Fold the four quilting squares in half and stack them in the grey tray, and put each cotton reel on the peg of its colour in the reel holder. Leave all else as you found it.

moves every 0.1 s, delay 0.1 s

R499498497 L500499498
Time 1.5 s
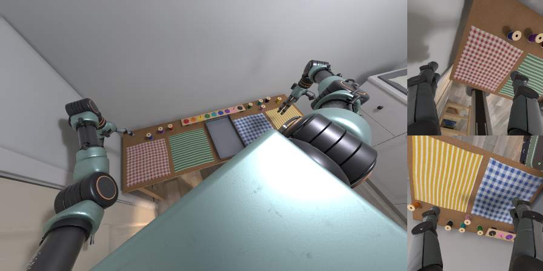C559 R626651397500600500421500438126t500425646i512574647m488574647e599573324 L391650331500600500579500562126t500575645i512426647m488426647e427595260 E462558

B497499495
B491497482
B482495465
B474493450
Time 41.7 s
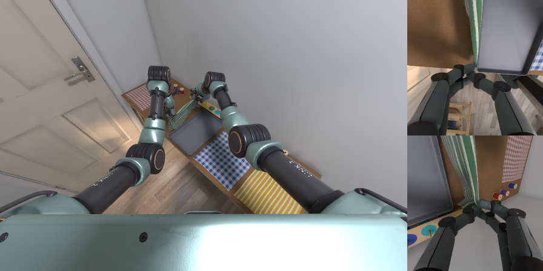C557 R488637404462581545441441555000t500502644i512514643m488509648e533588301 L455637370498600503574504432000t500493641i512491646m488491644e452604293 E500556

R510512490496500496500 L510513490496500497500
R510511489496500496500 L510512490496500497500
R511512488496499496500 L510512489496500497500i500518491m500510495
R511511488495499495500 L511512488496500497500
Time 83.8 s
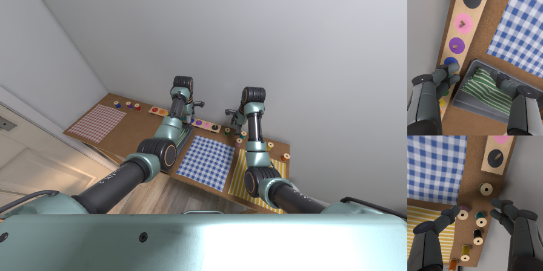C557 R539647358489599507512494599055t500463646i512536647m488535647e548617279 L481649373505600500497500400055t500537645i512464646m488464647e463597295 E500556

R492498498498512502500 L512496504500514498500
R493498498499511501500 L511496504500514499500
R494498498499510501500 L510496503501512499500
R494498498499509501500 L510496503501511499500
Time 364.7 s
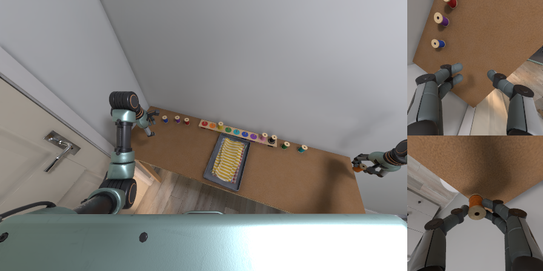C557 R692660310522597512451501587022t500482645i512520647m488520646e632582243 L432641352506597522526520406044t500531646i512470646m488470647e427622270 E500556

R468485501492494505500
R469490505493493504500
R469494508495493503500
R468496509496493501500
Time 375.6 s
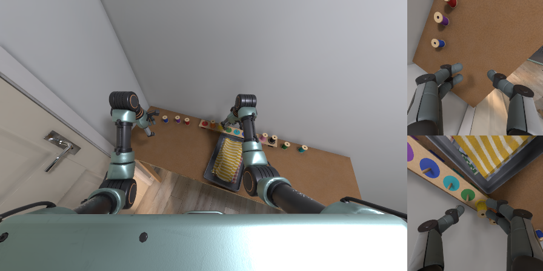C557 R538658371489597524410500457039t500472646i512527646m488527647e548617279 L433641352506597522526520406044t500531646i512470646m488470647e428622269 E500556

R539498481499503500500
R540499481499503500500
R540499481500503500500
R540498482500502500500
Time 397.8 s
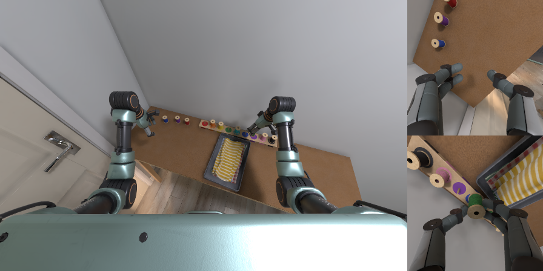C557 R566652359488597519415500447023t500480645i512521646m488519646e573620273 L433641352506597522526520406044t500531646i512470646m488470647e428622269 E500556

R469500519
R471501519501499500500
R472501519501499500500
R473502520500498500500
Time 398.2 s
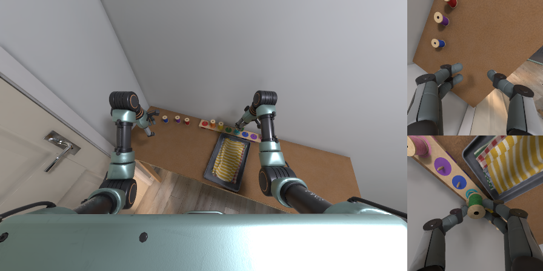C557 R552653368488597519416500445023t500480645i512521646m488519646e560617280 L433641352506597522526520406044t500531646i512470646m488470647e428622269 E500556

R475503520
R479505518
R486506512501499500500
R492506506
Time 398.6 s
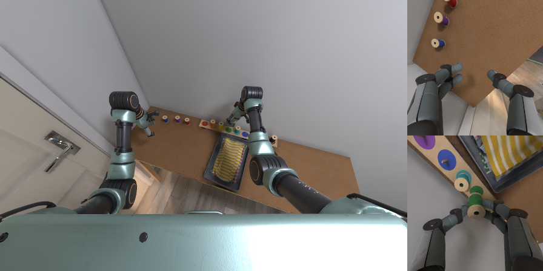C557 R541655377487598518418500443023t500480645i512521646m488519646e552611288 L433641352506597522526520406044t500531646i512470646m488470647e428622269 E500556

R498508501
R500509500
R501507499
hold
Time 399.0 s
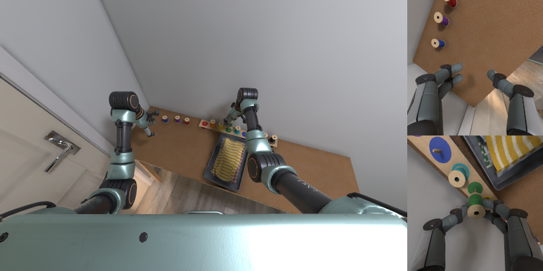C557 R539659379487597518418500443023t500480645i512521646m488519646e551610289 L433641352506597522526520406044t500531646i512470646m488470647e428622269 E500556

hold
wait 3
R501499498
hold
hold
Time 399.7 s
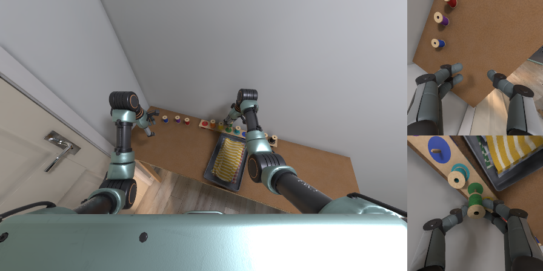C557 R539659379487597519418500443023t500480645i512521646m488519646e551610289 L433641352506597522526520406044t500531646i512470646m488470647e428622269 E500556

hold
R500500499
R500502499
R500504499
R500505499
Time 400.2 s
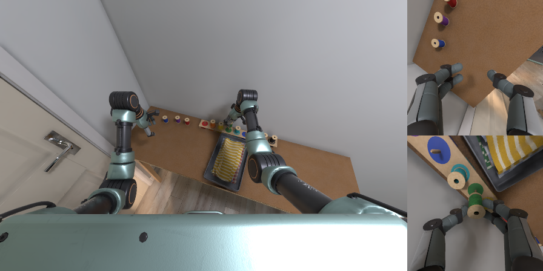C557 R539660379487597519418500443023t500480645i512521646m488519646e551610289 L433641352506597522526520406044t500531646i512470646m488470647e428622269 E500556

R500505499
R500504499
R500504499
R500504499
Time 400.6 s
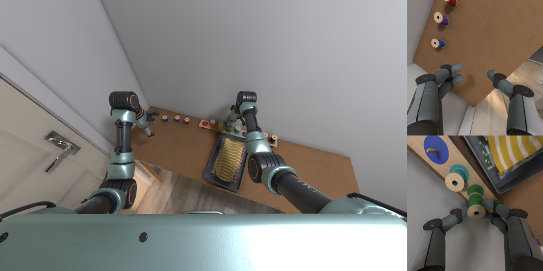C557 R539663379487597519418500443023t500480645i512521646m488519646e551610288 L433641352506597522526520406044t500531646i512470646m488470647e428622269 E500556

R501504499
R501504499
R500504499
R500505499
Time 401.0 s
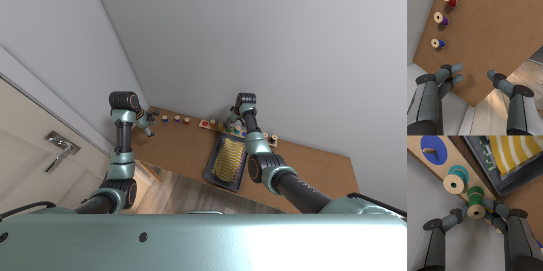C557 R539665379487597519418500443023t500480645i512521646m488519646e551610288 L433641352506597522526520406044t500531646i512470646m488470647e428622269 E500556

R500505498
R500504499
R500504499
R501504499
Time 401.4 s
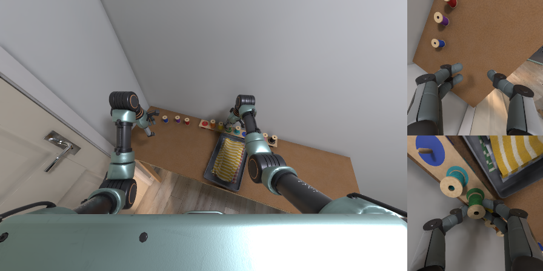C557 R539668379487597519418500443023t500480645i512521646m488519646e551610288 L433641352506597522526520406044t500531646i512470646m488470647e428622269 E500556

R501505498
R500504499
R500503499
hold
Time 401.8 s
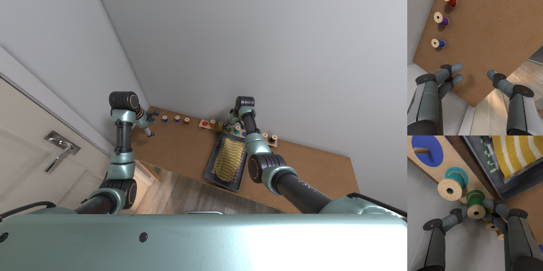C557 R539670379487597519418500443022t500480645i512521646m488519646e552610289 L433641352506597522526520406044t500531646i512470646m488470647e428622269 E500556

hold
Rt500507497i500494498m500494498
Rt500502499i500498499m500498499
Rt500499500i500501500m500501500
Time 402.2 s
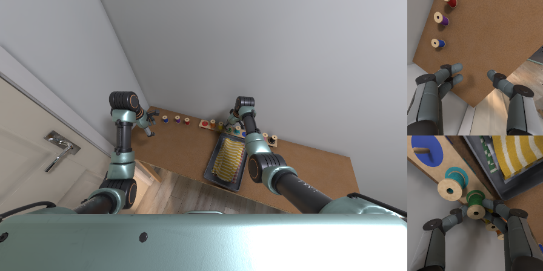C557 R539670379487597519418500443023t500480645i512520646m488519646e552610289 L433641352506597522526520406044t500531646i512470646m488470647e428622269 E500556

Rt500498500i500502500m500503500
Rt500497500i500504500m500504500
Rt500496500i500505500m500505500
Rt500495500i500505500m500506500
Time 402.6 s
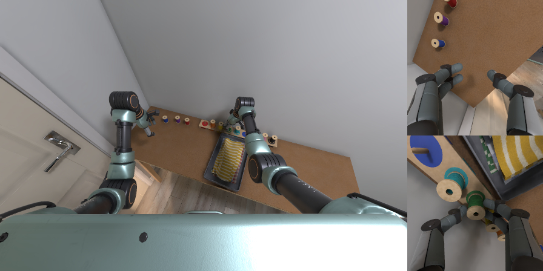C557 R539670379487597519418500443029t500477645i512523646m488522646e552610288 L433641352506597522526520406044t500531646i512470646m488470647e428622269 E500556

Ri500502500
hold
hold
R500498499
R500494499i500500501
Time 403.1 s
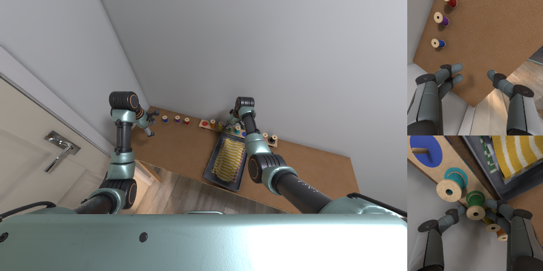C557 R539670379487597519418500443037t500473645i512527646m488527646e552610288 L433641352506597522526520406044t500531646i512470646m488470647e428622269 E500556

R500488499
R501483499
R501480498
R501477497
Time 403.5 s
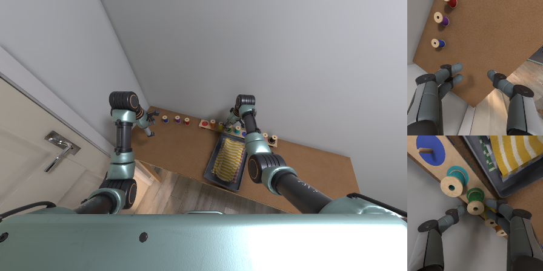C557 R539666379487597519418500443037t500472645i512527647m488527646e551610288 L433641352506597522526520406044t500531646i512470646m488470647e428622269 E500556

R502475494
R506475488
R509475482
R512478480500504501500
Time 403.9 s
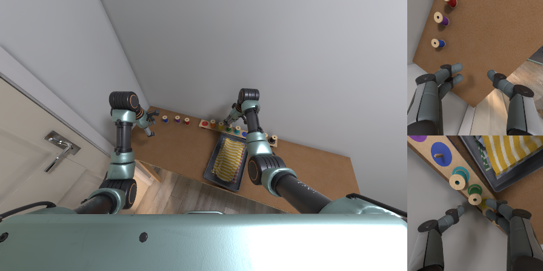C557 R540656377487597519418500443037t500472645i512527647m488527646e552612287 L433641352506597522526520406044t500531646i512470646m488470647e428622269 E500556

R515481480500507501500
R518484480500508501500
R519485480500508501500
R521487480500509500500
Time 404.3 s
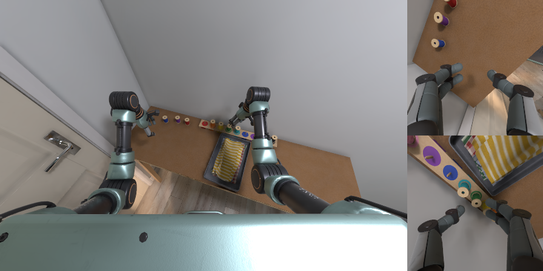C557 R546648368488597521413500450037t500472645i512527647m488527646e555617281 L433641352506597522526520406044t500531646i512470646m488470647e428622269 E500556

R522488480500509500500
R523491481500508501500
R523493483500507501500
R522495484500506500500
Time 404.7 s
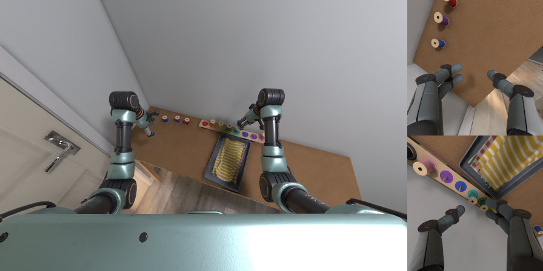C557 R556643360490597523408499462037t500472645i512527647m488527646e563620275 L433641352506597522526520406044t500531646i512470646m488470647e428622269 E500556

R520496485500505500500
R516497488500504500500
R512498491500503500500
R507499495
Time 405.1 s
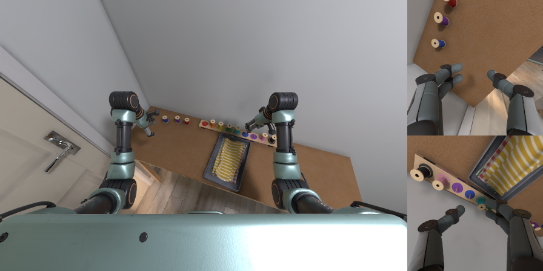C557 R564641355491597524405499469037t500472645i512527647m488527646e572622270 L432641352506597522526520406044t500531646i512470646m488470647e428622270 E500556

hold
hold
hold
B500500499
B500499493
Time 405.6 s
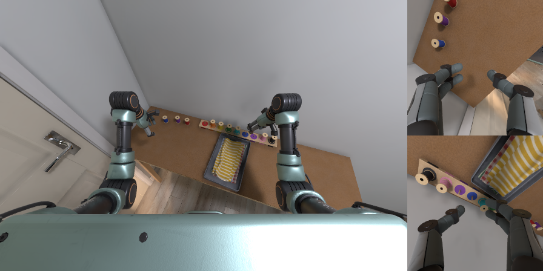C557 R566641353492597524404499470037t500472645i512527647m488527646e574622269 L433641352506597522526520406044t500531646i512470646m488470647e428622269 E500556

B500498481
B500498468
B500497455
B499496445
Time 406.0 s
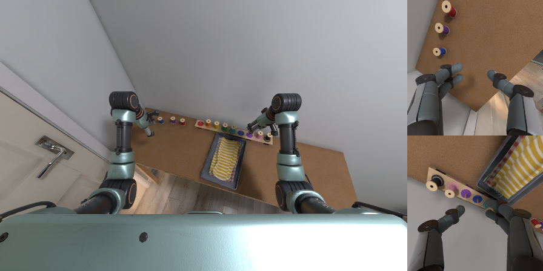C557 R567641354492597524404499470037t500472645i512527647m488527646e575622269 L433641352506597522526520406044t500531646i512470646m488470647e428622269 E500556

B499495435
B499494431
B500494426
B499494427
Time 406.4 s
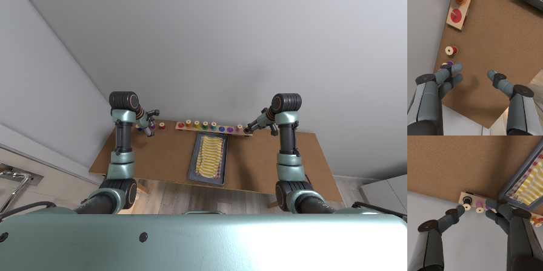C557 R566641353492597524405499470037t500472645i512527647m488527646e575622269 L433641352506597522526520406044t500531646i512470646m488470647e428622269 E500556

B499494427
B499495432
B500496439
B500496449
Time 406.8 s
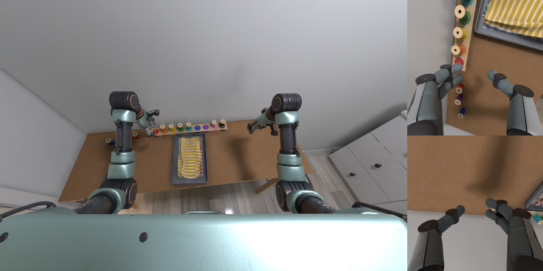C557 R566641353492597524405499470037t500472645i512527647m488527646e574622269 L432641352506597522526520406044t500531646i512470646m488470647e428622269 E500556

B500497459
B499498472
B500499486
hold
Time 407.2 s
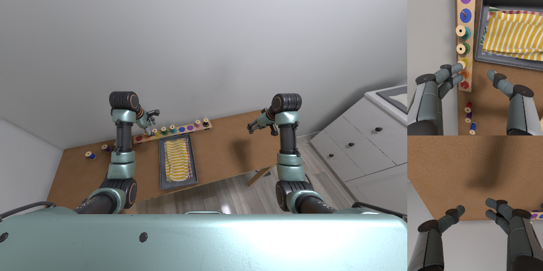C557 R566641353491597524405499470037t500472645i512527647m488527646e574622269 L432641352506597522526520406044t500531646i512470646m488470647e428622270 E500556

hold
hold
hold
hold
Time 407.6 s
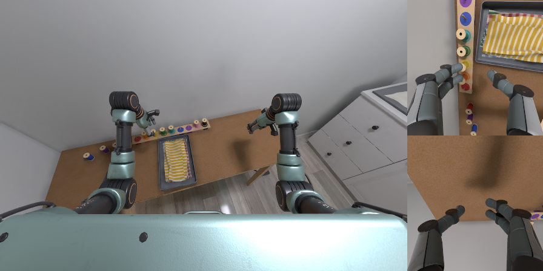C557 R566641354492597524405499470037t500472645i512527647m488527646e575622269 L433641352506597522526520406044t500531646i512470646m488470647e428622269 E500556

L498499498500502501500t500497500i500503500m500503500
L495499497500504502500t500496499m500504499
L492500496500505502500t500498500m500503500
L491500496499506502500t500496499i500503500m500503499
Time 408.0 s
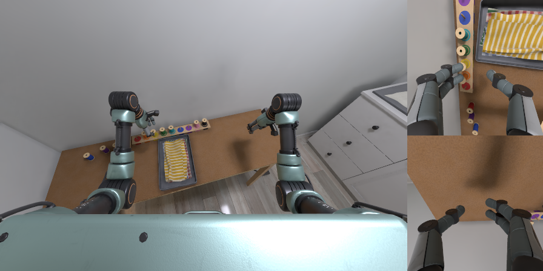C557 R566641354492597524405499470037t500472645i512527647m488527646e574622269 L431641352505597522523520405040t500529645i512472646m488472647e427622269 E500556

L489500496499507503500t500500501i500501500m500500501
L488499495500507504500m500499500
L488500494500509504500t500501500m500499500
L486500494499510504500
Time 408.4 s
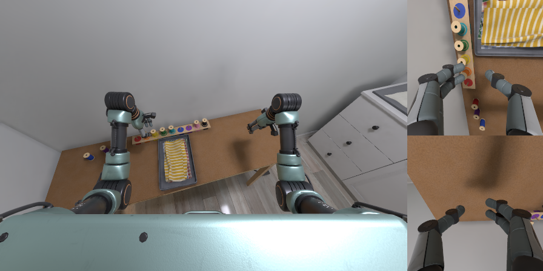C557 R566641353492597524405499470037t500472645i512527647m488527646e574622269 L427641350503598520513520403037t500528646i512473646m488473647e423621268 E500556

L485501494499510504500
L484501494499511505500
L483501493499512505500
L482501493499512506500
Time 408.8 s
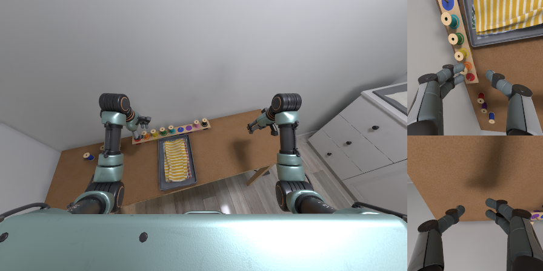C557 R566641354492597524405499470037t500472645i512527647m488527646e574622269 L421642348500598519496519402037t500528645i512473646m488473646e418621266 E500556

L482501493499513506500
L481501493499514506500
L480501493499514506500
L479502493499514507500
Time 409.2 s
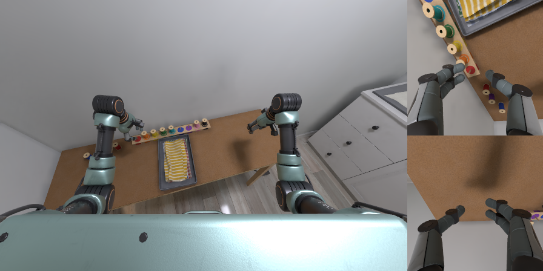C557 R566641354492597524405499470037t500472645i512527647m488527646e574622269 L412643345495598518475516404037t500528645i512473646m488473646e411620263 E500556

L479502493499515506500
L479502492499516505500
L478502493499517504500
L479503493499517503500
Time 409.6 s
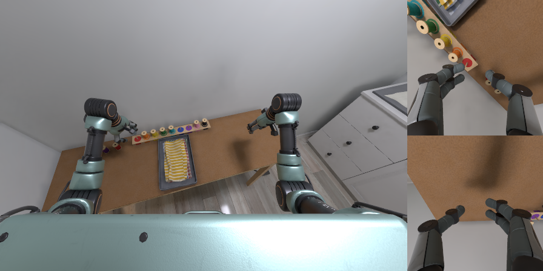C557 R566641354492597524405499470037t500472645i512527647m488527646e574622269 L403644343490598518452511413037t500528645i512473646m488473646e403618259 E500556

L478503493500517503500
L478503493500517503500
L479503493500518503500
L479504493500518503500
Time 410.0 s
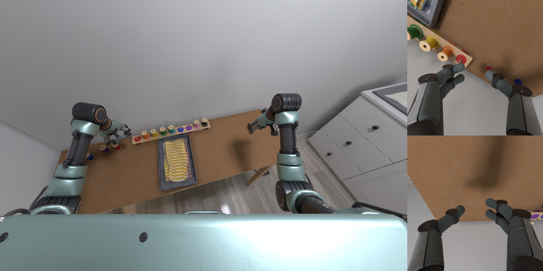C557 R566641354492597524405499470037t500472645i512527647m488527646e575622269 L393646340490598519431507428037t500528645i512473646m488473646e393613253 E500556

L478505493500518503500
L478505494499517503500
L477504494499518503500
L477504494500518503500
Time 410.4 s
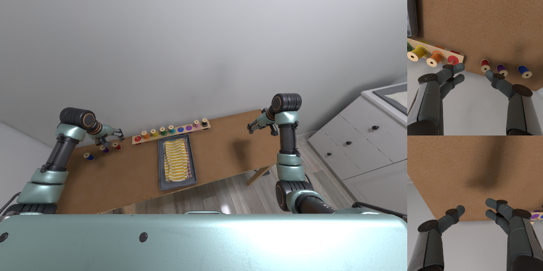C557 R566641354492597524405499470037t500472645i512527647m488527646e575622269 L384648338492597521414503449037t500528645i512473646m488473646e383606247 E500556

L476505493500518502500
L476505492500517501500
L476505493501517501500
L475505494501517501500
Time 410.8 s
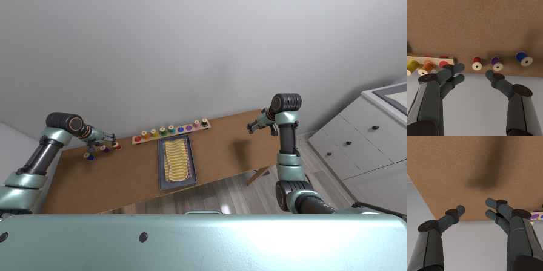C557 R566641354492597524405499470037t500472645i512527647m488527646e575622269 L373651335495597522403501474037t500528645i512473646m488473646e375597242 E500556

L474505494501517500500
L474505494501516500500
L476505495501515500500
L476505495501515500500
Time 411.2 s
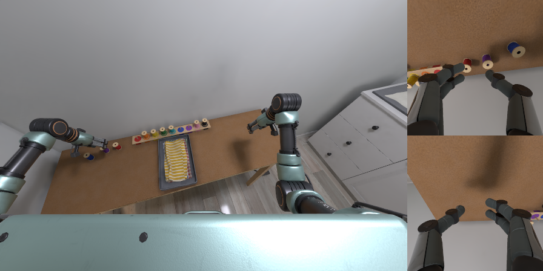C557 R566641354492597524405499470037t500472645i512527647m488527646e575622269 L362654333500597524400500499037t500528645i512473646m488473646e370590239 E500556

L478505496501515500500
L478506496501514501500
L479507495501513501500
L481506496501511500500
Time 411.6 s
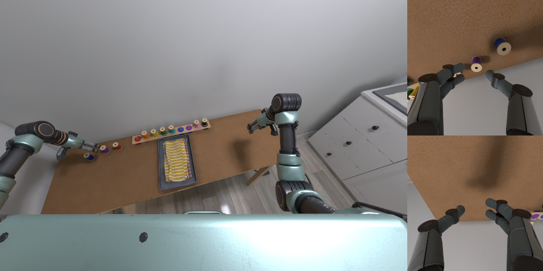C557 R566641354492597524405499470037t500472645i512527647m488527646e575622269 L352657331506597525402500521037t500528645i512473646m488473646e370588241 E500556

L482507496500508500500
L483509496500506501500
L485509497500504501500
L486509497500503500500
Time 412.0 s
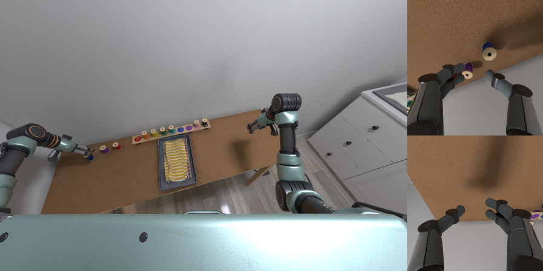C557 R567641354492597524405499470037t500472645i512527647m488527646e575622269 L343661330509597524406500534037t500528645i512473646m488473646e371590244 E500556

L488508497500503500500
L490507497500503501500
L491506498500502501500
L493505498500502501500
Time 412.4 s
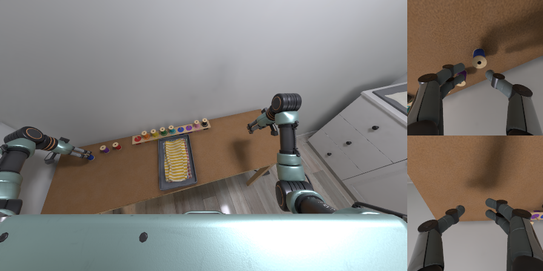C557 R567641354492597524405499470037t500472645i512527647m488527646e575622269 L338665329510597524408500539037t500528645i512473646m488473646e373593249 E500556

hold
L500499499
hold
hold
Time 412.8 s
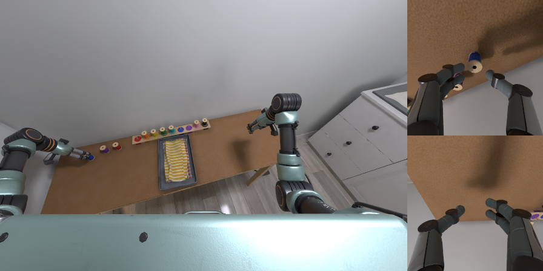C557 R567641354492597524405499470037t500472645i512527647m488527646e575622269 L336667329510597523409500541037t500528645i512473646m488473646e374593251 E500556

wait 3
L502498499
hold
L502498499
hold
hold
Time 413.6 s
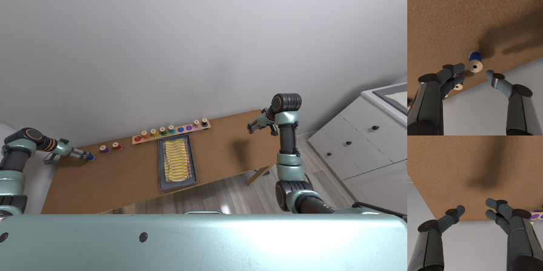C557 R567641354492597524405499470037t500472645i512527647m488527646e575622269 L336666329510597523409500541037t500528645i512473646m488473646e374593251 E500556

L500503499
L500507499
L501511500
L501512500
L501511500
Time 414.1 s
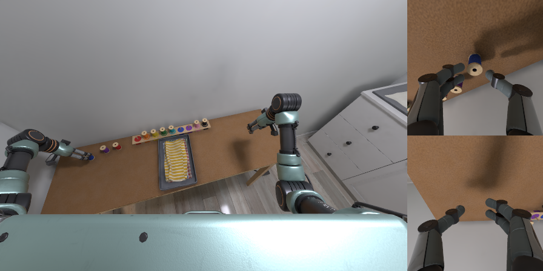C557 R567641354492597524405499470037t500472645i512527647m488527646e575622269 L336670329510597523409500541037t500528645i512473646m488473646e376595253 E500556

L501508499
L501504499
hold
hold
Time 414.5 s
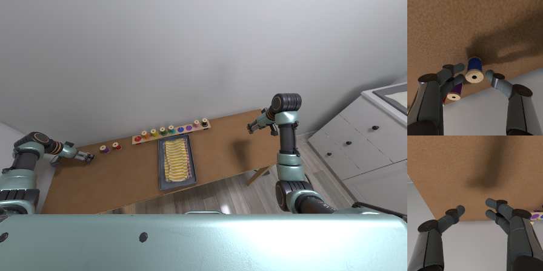C557 R566641354492597524405499470037t500472645i512527647m488527646e575622269 L336674329510597523409500541037t500528645i512473646m488473646e378596255 E500556

hold
Lt500496500i500504500m500505500
hold
Lt500496500i500504500
Lt500496500i500504500m500505500
Lt500496500i500504500m500504500
